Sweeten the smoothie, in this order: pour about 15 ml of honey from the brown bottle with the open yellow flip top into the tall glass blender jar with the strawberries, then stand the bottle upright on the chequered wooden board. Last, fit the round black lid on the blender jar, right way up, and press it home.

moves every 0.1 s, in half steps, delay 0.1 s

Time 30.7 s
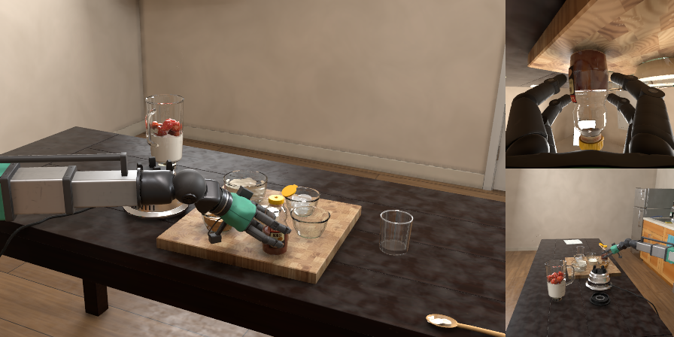C520 R514659576575556535459499591068t518457646i518541646m482539646r482460646e443625552

hold
hold
hold
R488500493500502500500t500495500i500506500m500506500r500494500
R475500485500504500500t500487500i500514500m500514500r500485500
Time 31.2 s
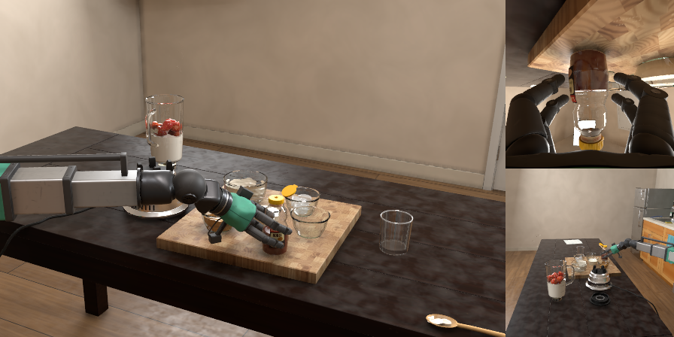C520 R514659576575556535459499591072t518456646i518544646m482544646r482457646e443625552

R460500481500506500500t500479500i500521500m500521500r500478500
R450500476500510500500t500475500i500521501m500521501r500479501
R440500468500520500500t500485501i500518500m500518500r500483500
R434500467503530501500t500495501
R439490478507536496500t500497500r500496500
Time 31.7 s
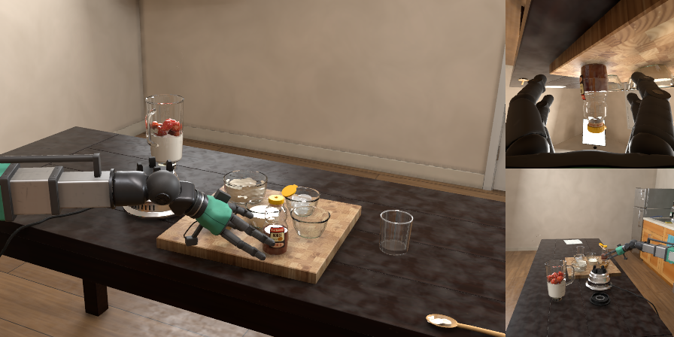C520 R501659568579556525471498596126t518427647i518572647m482572647r482428647e429625550

R446484488509540492500t500498500
R456474503513538487500
R462472519516532484500
R468468534519526482500
R469464543523524480500
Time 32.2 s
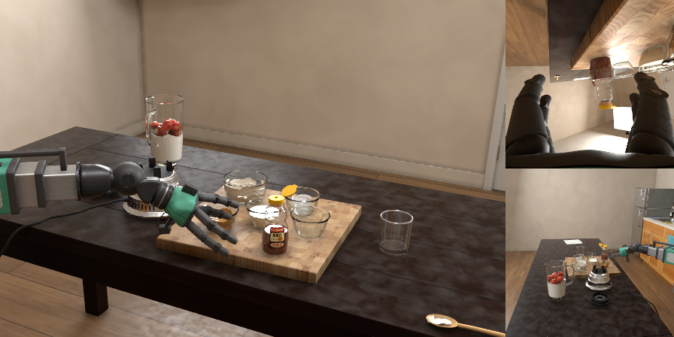C520 R488654567588548505501489599126t518426647i518575647m482574647r482426647e410625559

R469464555525520480500
R469462562527518479500
R470464569530516480500
R467466576533514480500
R466462581536512478500
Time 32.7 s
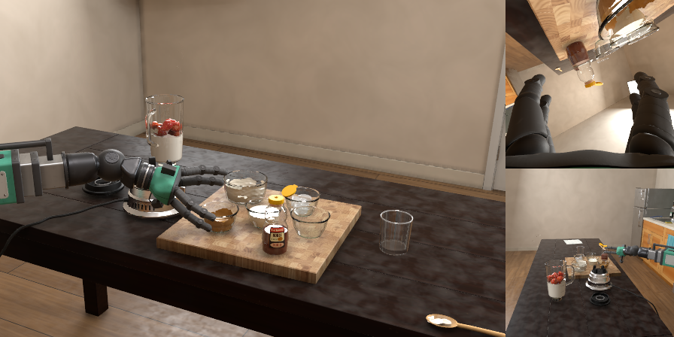C520 R479643585596529496515461591126t518426647i518575647m482574647r482426647e398625576

R462458584539512476500
R456454588545510474500
R450454594550506473500
R444454591552504474500
R439454588557502473500
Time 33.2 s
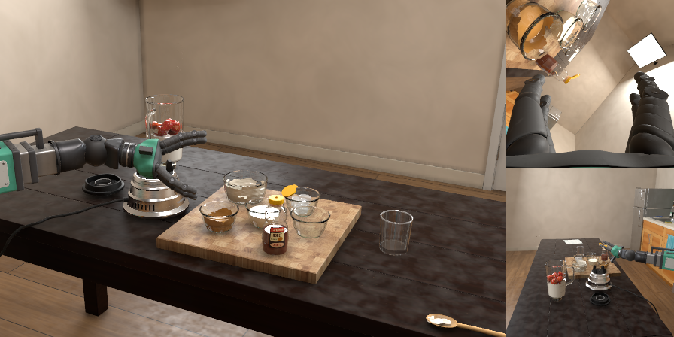C520 R468632607599511495512428568126t518426647i518574647m482574647r482426647e386625596

R432454592560496474500
R429460587562494477500
R426468579563492482500
R426474577565488485500
R427484574566486491500
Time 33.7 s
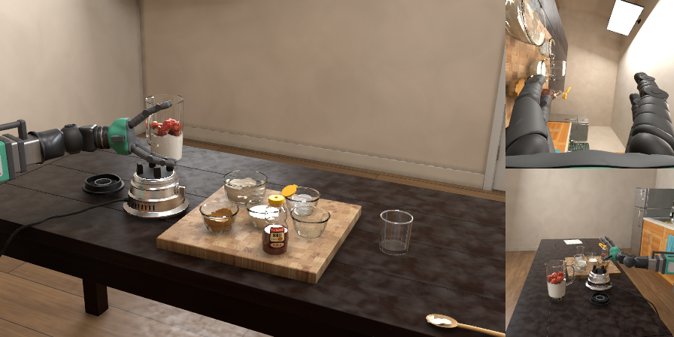C520 R446620633600492499492401511126t518426647i518574647m482574647r482426647e369625614

R427490567564486495500
R425500561563486501500
R427510559565484507500
R430520557564484512500
R430526557562484516500
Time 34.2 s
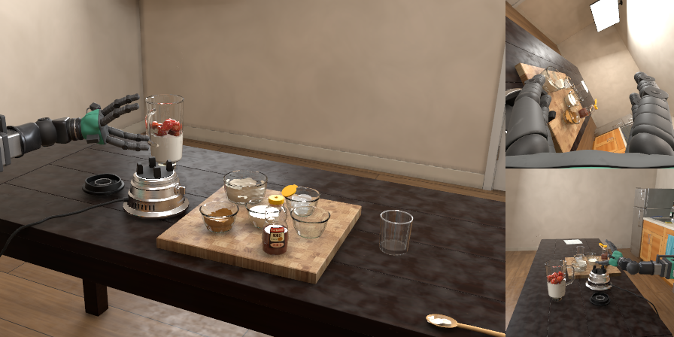C520 R427619650599491506494411455126t518426647i518574647m482574647r482426647e352625625

R430534557561484522500
R429542553560486527500
R428550554556486532500
R428550554552486534500
R434550545545490535500
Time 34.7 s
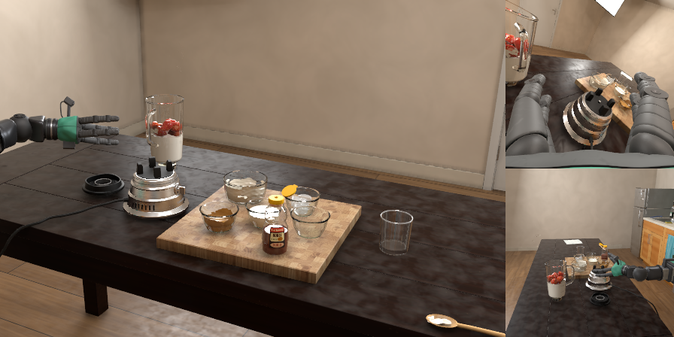C520 R404631667597510520522457413126t518426647i518574647m482574647r482426647e336625631

R440546540540492533500
R448540538532492529500
R454534529524494525500
R466526521518496519500
R475518517512496514500
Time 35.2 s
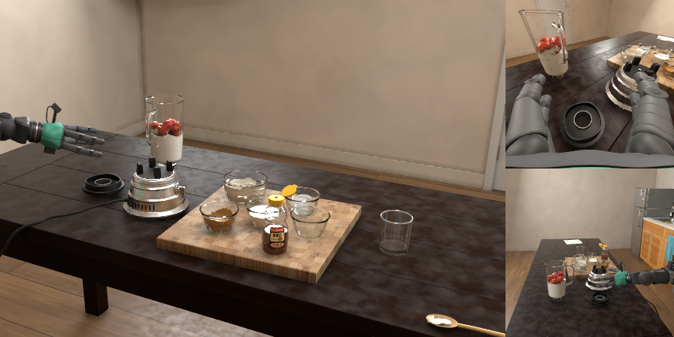C520 R389642677590528532535495407126t518426647i518574647m482574647r482426647e326625633

R488510508
R499504498501500502500
hold
R500500500500500500500
R498502501
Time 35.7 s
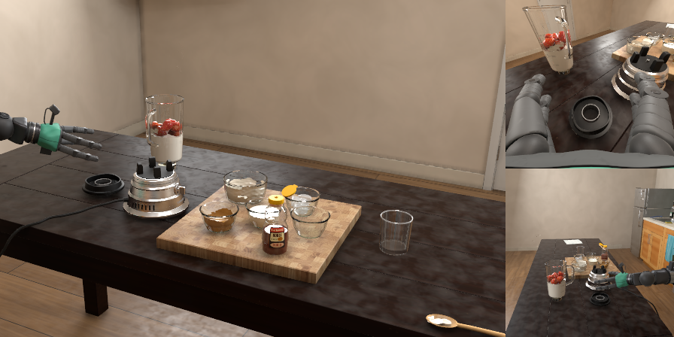C520 R386644678589531534536500407126t518426647i518574647m482574647r482426647e325625633

R500510500e500508500
R500522500e500522500
R500536500e500534500
R500548500e501542502
R500556500e503544501
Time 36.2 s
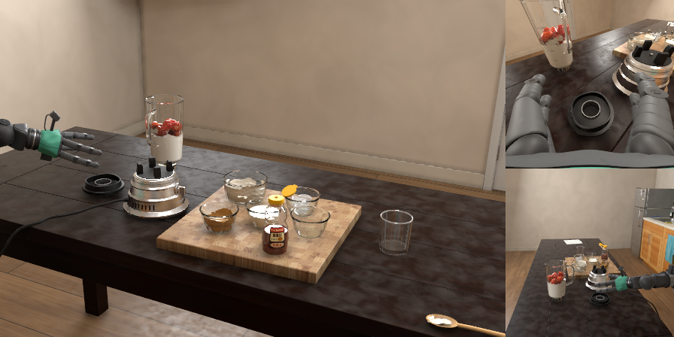C520 R386648678589531534536500407126t518426647i518574647m482574647r482426647e325629633

R500554500e503542501
R500550500e503542501
R500548500e500542500
R500548500e500542500
R500550500e500542500
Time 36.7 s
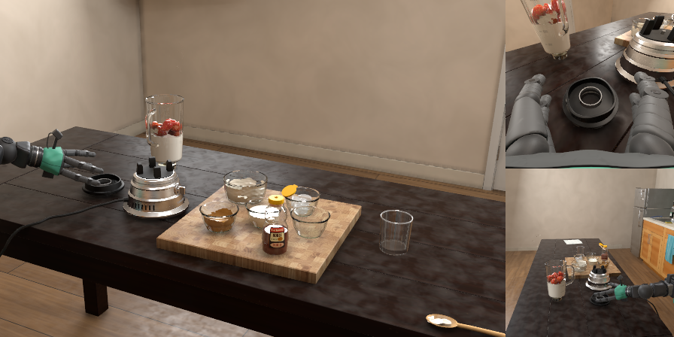C520 R386663678588532534536500407126t518426647i518574647m482574647r482426647e325642633

R500548500e500542500
R500540500e499542498
R500526500e499532498
hold
hold
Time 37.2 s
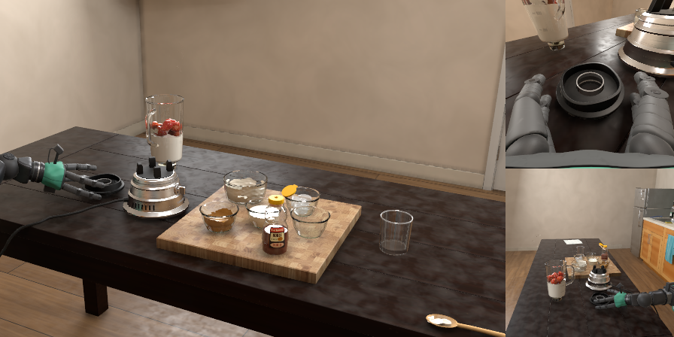C520 R386673678589531534536500407126t518426647i518574647m482574647r482426647e325654633

R506498501
R512500504
R521500505
R523500506
R521500505
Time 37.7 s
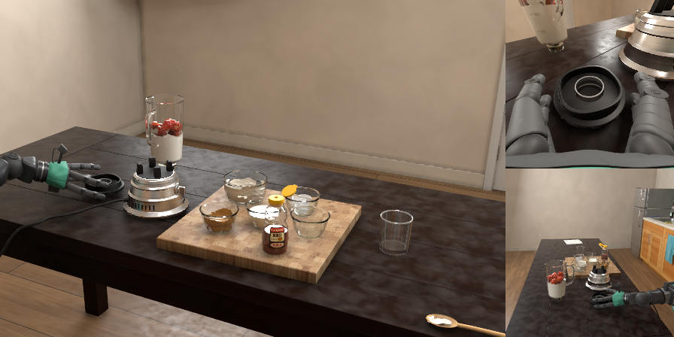C520 R389673679589531534536500407126t518426647i518574647m482574647r482426647e327654634

R515500504
hold
hold
Rt500505500i500495500m500495500r500504500
Rr500505500
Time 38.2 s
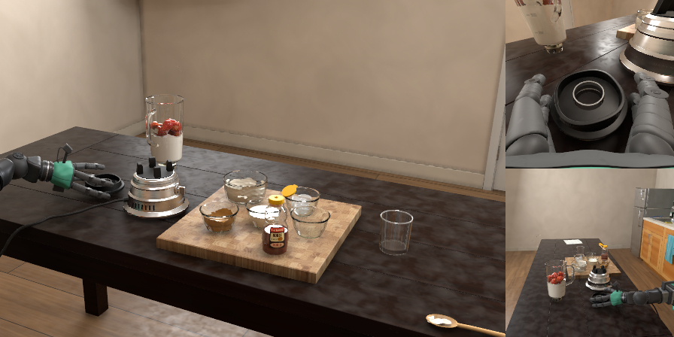C520 R392673680589531534536500407126t518426647i518574647m482574647r482426647e330654635

hold
Rt500503499i500496499m500496499r500504499
Rr500504500
Rt500503500
Rt500501501i500496502m500495502r500505502
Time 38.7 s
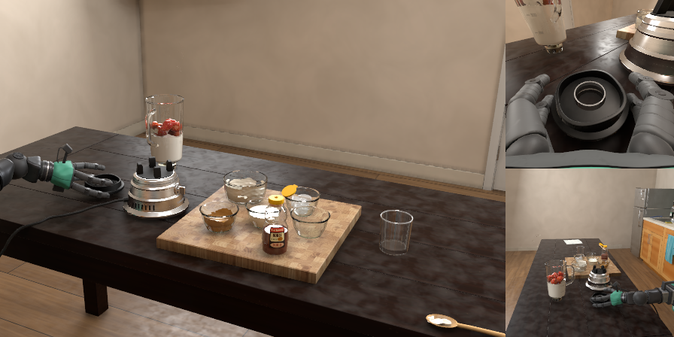C520 R392673680589531534536500407117t518433646i518566646m482568646r482432646e330654635

Rt500505502i500490503m500488503r500512503
Rt500508503i500485504m500483504r500517504
Rt500508502i500486503m500482504r500518504
Ri500492501r500517503
Ri500497500m500484503r500516503
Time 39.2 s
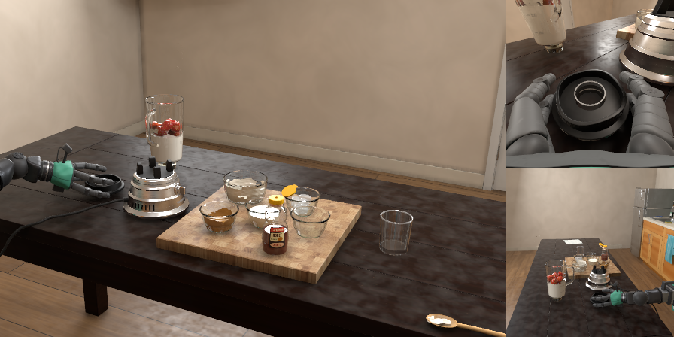C520 R392673680589531534536500407094t518441649i518552650m482566647r482434647e330654635

Rt500492497i500515496m500499499r500500499
hold
R501492502e500492500
R500480500r500502500e500480500
R500468500e500468500
